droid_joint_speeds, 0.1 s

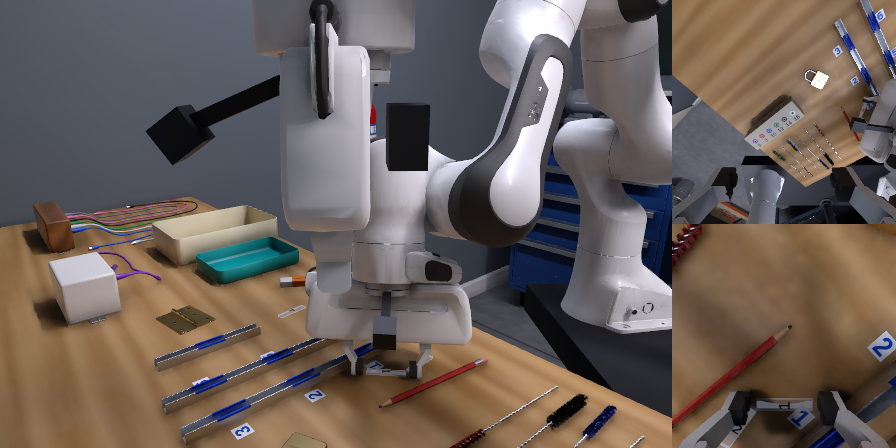R joints 39 24 1 122 24 26 114, 520 34 16, 2 26 -97, 100 -9 0, 57. L joints 6 -8 4 121 1 67 10, 566 268 263, 0 0 -100, 0 -100 0, 80. Camera 552 550 358, 5 -96 -29, -100 -5 -2

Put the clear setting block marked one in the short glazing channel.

[-0.02, -0.01, 0.01, 0.04, 0.02, -0.02, -0.03, 0.29, 0.00, 0.00, 0.00, 0.00, 0.00, 0.00, 0.00, 0.00]
